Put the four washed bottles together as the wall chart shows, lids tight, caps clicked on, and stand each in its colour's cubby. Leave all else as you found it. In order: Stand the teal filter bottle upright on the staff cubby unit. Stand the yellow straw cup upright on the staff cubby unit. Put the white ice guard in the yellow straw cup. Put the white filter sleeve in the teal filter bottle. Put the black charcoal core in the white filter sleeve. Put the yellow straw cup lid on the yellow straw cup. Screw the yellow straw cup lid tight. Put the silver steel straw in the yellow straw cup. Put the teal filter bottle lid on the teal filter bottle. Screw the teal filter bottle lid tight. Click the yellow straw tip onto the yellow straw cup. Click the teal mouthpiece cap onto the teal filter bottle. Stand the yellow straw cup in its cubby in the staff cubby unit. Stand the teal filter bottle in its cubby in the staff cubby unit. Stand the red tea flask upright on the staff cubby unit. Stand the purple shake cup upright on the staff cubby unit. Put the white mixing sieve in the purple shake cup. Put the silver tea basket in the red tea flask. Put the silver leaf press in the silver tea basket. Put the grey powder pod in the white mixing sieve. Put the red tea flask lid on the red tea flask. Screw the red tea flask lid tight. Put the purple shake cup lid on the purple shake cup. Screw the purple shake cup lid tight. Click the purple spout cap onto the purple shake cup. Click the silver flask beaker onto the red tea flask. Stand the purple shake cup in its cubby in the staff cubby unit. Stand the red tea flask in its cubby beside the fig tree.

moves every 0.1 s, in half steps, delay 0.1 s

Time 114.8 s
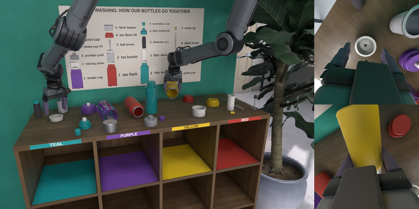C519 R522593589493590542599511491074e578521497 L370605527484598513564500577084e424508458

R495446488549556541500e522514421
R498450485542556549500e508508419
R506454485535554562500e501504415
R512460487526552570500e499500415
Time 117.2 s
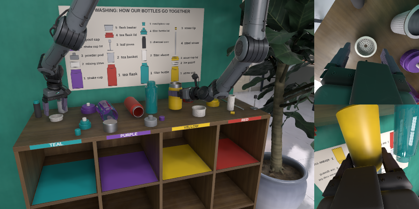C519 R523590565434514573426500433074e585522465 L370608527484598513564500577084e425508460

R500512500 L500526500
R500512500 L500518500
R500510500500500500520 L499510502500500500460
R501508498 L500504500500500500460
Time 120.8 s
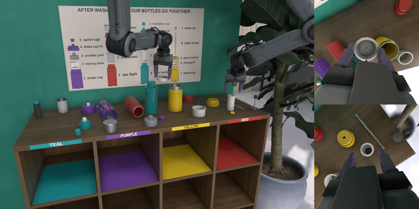C519 R603586558510583555599500483063e639504456 L514571567502597525594507467066e469517477

L583520469489518489500
L547514482493510494500
hold
hold
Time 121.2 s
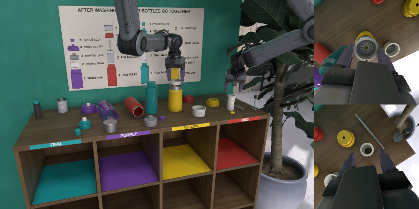C519 R603586558510583555599500483063e639504456 L525574563509598519591500458066e476517477

hold
R503514511 L500506500
R504530524 L498514499
R503534526 L496516499
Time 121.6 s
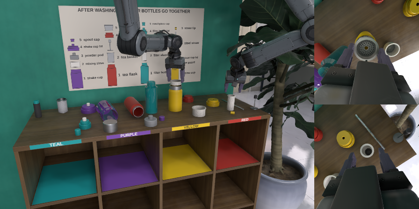C519 R603589561510583555599500483063e637506459 L525575563509598519591500458066e475517478

R503530519 L498518499e492498508
R503522513 L500518500e493496510
R502514509500500500460 L500514500498500499512e496498505
R501506502500500500460 L501508498
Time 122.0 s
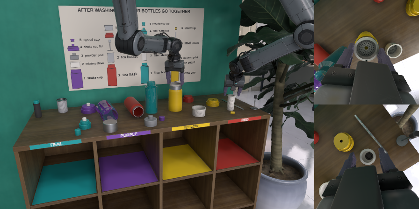C519 R604594564510583555599500483063e635508462 L525579563509598519591500458066e474516479

R500502500500500500460
hold
R500500500500500500460
R500500500500500500490
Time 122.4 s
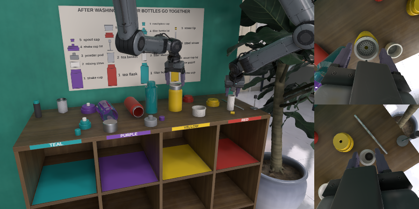C519 R604594564510583555598500483044e635508462 L525579563509598518591500458078e474516479

R498494499500500500490 L498496499
R484466498499498502490 L486474498500496500500
R466438497501498504500 L466452497500490500500
R437426495502496507500 L434446490501482498500
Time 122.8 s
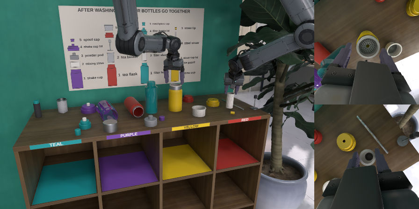C519 R600587564508583555599502484044e636507460 L521573563508598519592500462078e475517476

R413426492501494511500 L404448486498476499500
R401430491501492513500e490506499 L389458481498472499500
R400432495503488513500e488508507 L386468483498472499465
R396434494502486515500e483514508 L383480480498472501500
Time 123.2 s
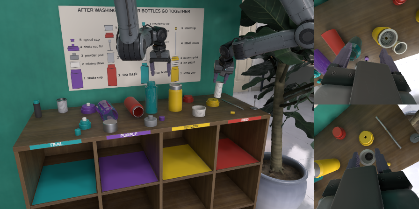C519 R580571562497582556599511490044e634508460 L499564559506598520598498481078e477521465

R391438495504482516500 L381488479499472502500
R389442496504478514500 L379498479500474500500
R387448496506472510500 L379504479500474500500
R385452497506466508500 L381512479499474502500
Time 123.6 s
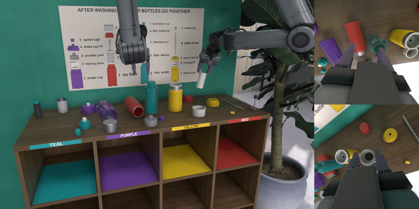C519 R555558561479580557598520508044e628513463 L472563554502598520600498501048e477522458

R383456494505464504500 L383516480501474502500
R382462492505460497500 L384520478501474502500
R382468492506458493500 L384524478501476502500
R382472490507458491500 L383528480501476502500
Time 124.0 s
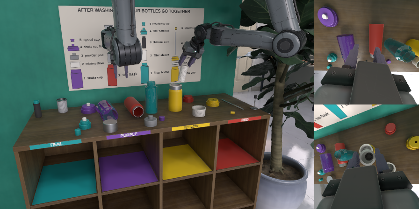C519 R529549559464578552591518537044e618518474 L446567549497598521598499521043e471523455

R379478487506456487500 L385528480503476503500
R379488487504454485500 L383528480503476505500e441496490
R381498488504454485500 L383530480503476505500e436494491
R391506488504456485500 L383530480503476503500e438492491
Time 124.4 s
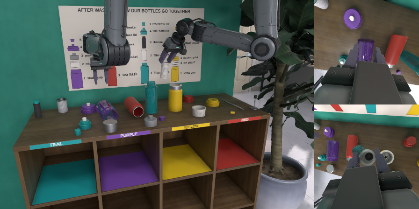C519 R502547556457580541574506567044e600523486 L420574544491597521592501538043e459522453

R411512490504460485500 L387530481503476503500e440488492
R448510494501476490500 L386528485505476505500e441486494
L384528484505476505500e441484496
R502502499500500500500 L384526484507476506500
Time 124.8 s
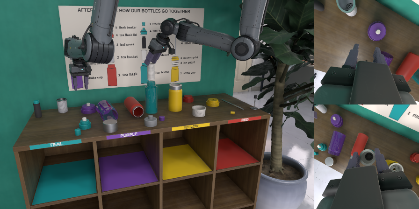C519 R490549555456583534561500579044e589523491 L394581540484596522584502555043e446519452

L383522488507476506500
L381520488507476506500
R499498502 L380516491509476507500
L382512492508476508500
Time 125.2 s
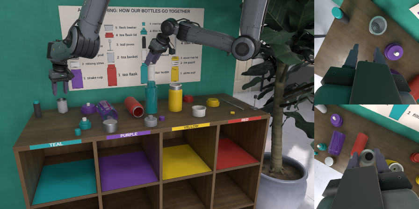C519 R490548555456583534561500579044e589523491 L367585538476594523572501570043e433514456

L383508494508476508500
L393506497508480508500
L413502501509482507500
L452500501
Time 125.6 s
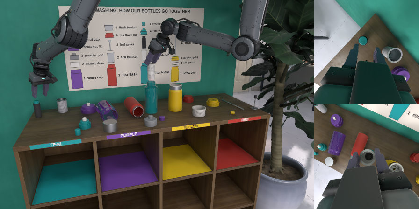C519 R490548555456583534561500579044e589523491 L342586536466591524559500581043e423505464

L487500501501498502500
hold
hold
hold
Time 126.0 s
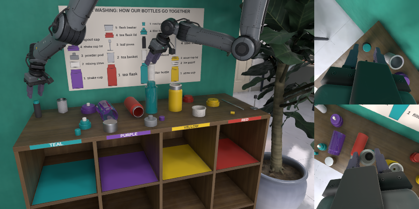C519 R490548555456583534561500579044e589523491 L342586536466591524559500581043e422505465

R500500500
R500504500
R500512500499500502500
R499520502
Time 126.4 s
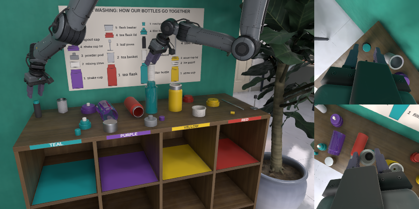C519 R490550555455583534561500579044e590523491 L342586537466591524559500581043e422505465

R500528500 L500500500
R500540500 L499508504
R500554500 L498524508
R500560500 L498532508
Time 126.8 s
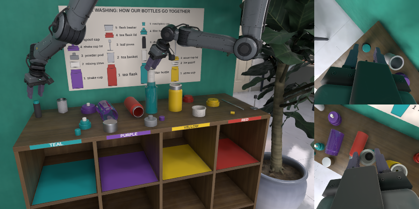C519 R490559555455583534561500579044e593522493 L342589537466591524559500581043e421503467

R500562500 L499532504
R498552499 L498526499
R500534500 L500518500
R500518500500500500513 L500508500500500500460
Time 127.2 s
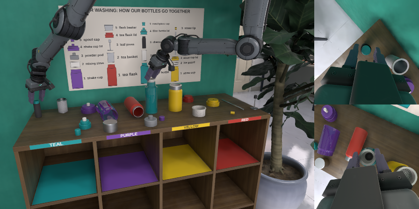C519 R490570555455583534561500579044e594522494 L342595538466591525559500581043e420500473

L500504500500500500460
L500500500500500500460
hold
L500500500500500500473
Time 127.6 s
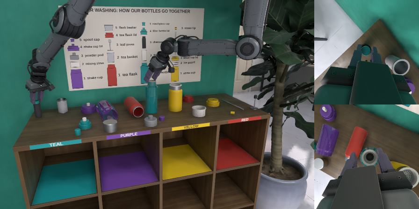C519 R489570555455583534561500579057e594522494 L342595538466591525559500581024e419499473

hold
R506492500498504501500 L504488499
R513474497493512502500 L515464498e513534446
R530458496489520503536 L530450496502500501500
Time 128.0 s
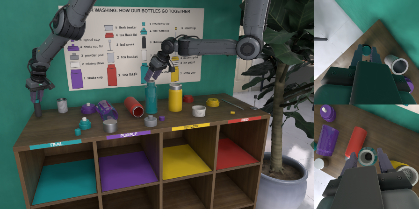C519 R491568555456583534564503577057e594522492 L343591538466591524558500581024e421503468

R566456494486532506500 L545452496503502503500
R601462495484538506500 L565460497503502503500
R618478495484534504500 L584460498503502503500
R616492499489528503500 L593454503503504503500
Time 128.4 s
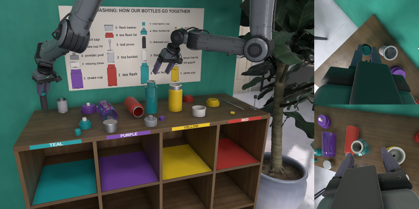C519 R511560554461585535581513558091e600523476 L357581537464589527560500580024e430513453

R615508503494524500500e529490427 L602452508503508503500
R616520507496522499500e524488438 L610454516505510504500
R613532513497518497500e513488446 L614458523503512503500
R608544516497518497500 L615460528501516502500
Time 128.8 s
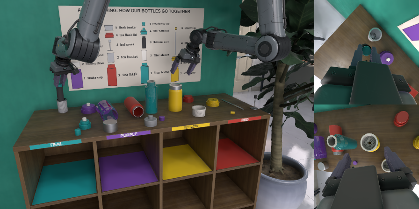C519 R536564555467587537589515543093e604521461 L381571540463587532565500576024e441518442

R602552522497518495500 L613462534502520501500
R598560527500516494500 L615462534500522500500
R595566533500516494500 L616462532500526500500
R589570537500516494500 L617462528498528499500
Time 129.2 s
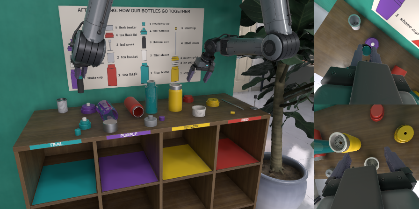C519 R558577561475588540594513531093e608519459 L406562547469587538577500564024e446520439

R581572545502518492500 L618462525496530499500
R576570554502520492500 L619462521496534499500
R572570562503520490500 L620462517496536499500
R564562568503520488500 L621466513496536499500
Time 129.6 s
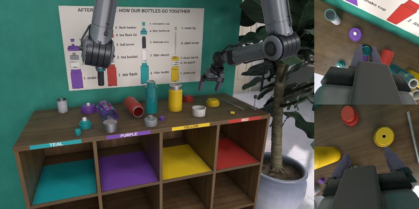C519 R577595575488589544599505515093e611520468 L436552552480588543592501539024e454522441

R553548571505520489500 L622470511496536499500
R535532562505518491500 L625474508494536498500
R516514531 L627480506495538496500
R504502507 L628488504497540497500
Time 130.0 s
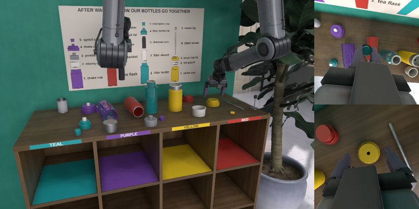C519 R584601586497588547600500505093e610521478 L460547554492590544599501515024e466524445

L628498502496540499500
L620502502496536499500
L605506504499532498500
L581510502499524498500
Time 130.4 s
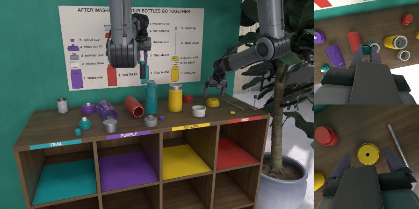C519 R584601585497588547600500505093e610521478 L486548554505591542599501488024e472524448

R498500499 L539506501499512498500
hold
L498500499500500500500
L500500500
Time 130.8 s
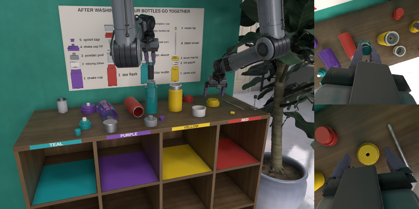C519 R584601585497588547600500506093e610521478 L491548554508591541598500482024e474524448

hold
L500502500
L499508498
R500506500 L499516496
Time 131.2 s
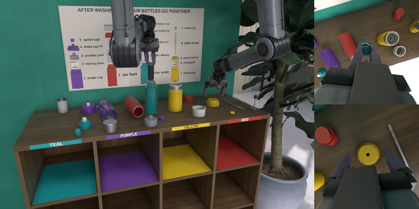C519 R584601585497588547600500506093e610521478 L491549554508591541598500482024e473524448

R500524500500502500500 L499526496
R500536500 L501536498
R499536502 L500550500e446496501
R500534500 L499558502
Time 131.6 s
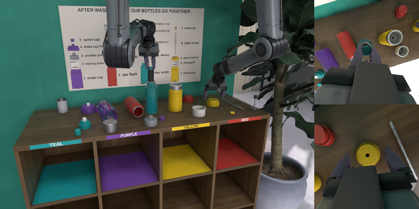C519 R584607585498588547600500505093e609521481 L492557554507591541598500483024e464523448

R500532500 L498560499
R500528500 L501554498
R500520500 L500536500
R499512498500500500460 L500520500502500501513
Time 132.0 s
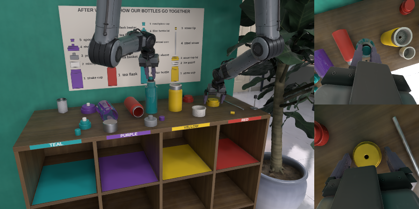C519 R584613585498588547600500505093e607522483 L491569554507591541598500482024e455522448

R500504500500500500460
R500502500500500500460
R500500500500500500460
R500500500500500500460 L500500500
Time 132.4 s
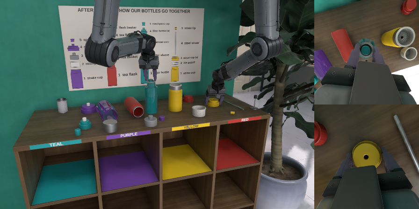C519 R584614585498588547600500505075e607522483 L491570554507591542598500482037e454522448

R500500500500500500490
R500500500500500500490 L500492500501498498500
R500500500500500500490 L502472499501494496500
L507460496503482488500
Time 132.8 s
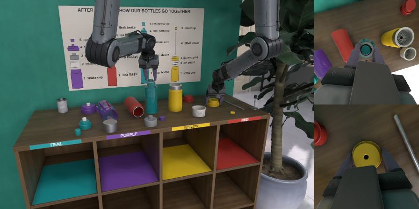C519 R584614585498588547600500505074e607522483 L491567554508590542599499485037e455522447

L514464494508460477500
L519472491512444470500
L521478491514440464500
L524484494515440461540
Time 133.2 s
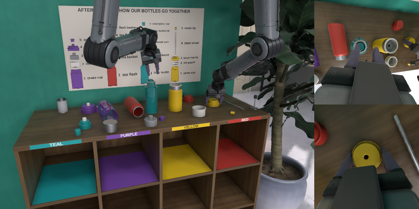C519 R584614585498588547600500505074e607522483 L495560552509584553595477521037e453522441

L528492495517440455540
L530498496518438449540e521502460
L535508493518438443540e550504447
R498486499 L538518492518440436540e572502437
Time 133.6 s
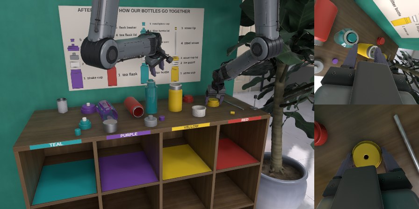C519 R584614585498588547600500505074e607522483 L502560551511573568560441554061e458522432

R489456495500496500500 L539528488517442432533e577496434
R475428491498492499500 L541536487515446430500e572490441
R456416486498488499500 L544544485514452427500
R439414481498482499500 L541550487513458425500
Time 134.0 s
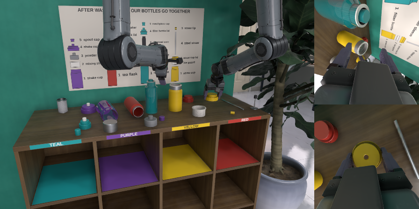C519 R578600583495589546599500510074e609521478 L511567549515557581496418558092e474520420

R428418476498480499500 L539554486511464422500
R424422475500478500500 L537556487510468418500
R418426473500476500500 L533556493509472415500
R413436470498474499500 L525554501507476415500
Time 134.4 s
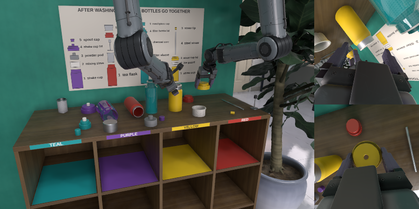C519 R561582577488589544596500527074e610521474 L519579546522538590435437543094e485519419

R405446469500472500500 L516550509506480412500e516510548
R399458468499472502500 L508544517503486416500
R396476465499470502500 L498534522502492426500
R398494465502470501500 L494522521502496442500
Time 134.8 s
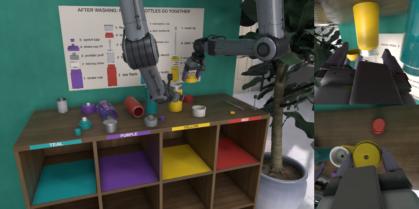C519 R539573570478589540588500547074e606522476 L521589549529518594406488532094e487521431

R407512468502472501500 L497510512500498471500
R428518474501478502500
R464512486
R491504495 L500500500
